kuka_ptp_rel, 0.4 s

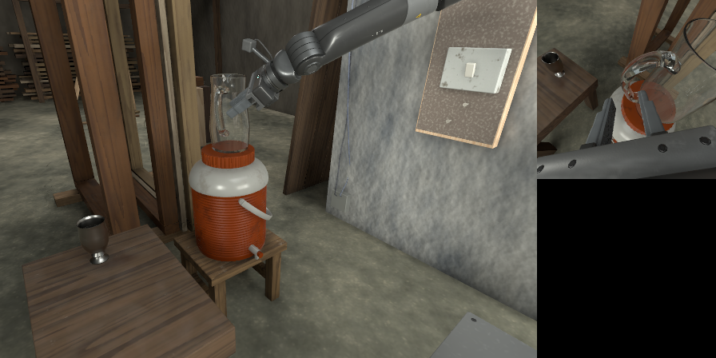R joints 44 82 63 96 39 -21 41, 799 67 727, 71 38 -60, 66 -66 37, 35. Camera 125 509 884, 70 -59 -40, -63 -77 2

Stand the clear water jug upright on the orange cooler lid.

PTP_REL {A1 5.78, A2 -5.41, A3 1.85, A4 8.56, A5 1.18, A6 -1.01, A7 1.44}
